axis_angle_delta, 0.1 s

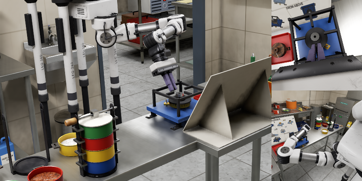R 759 -122 117, 55 -10 -83, -18 -98 1, 8. Camera 1888 -1534 760, -65 68 -34, 74 67 -5

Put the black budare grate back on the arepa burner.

position: -0.1 0.0 -0.3; rotation: -0.18 -0.98 -0.01 0.7; gripper: 0.0
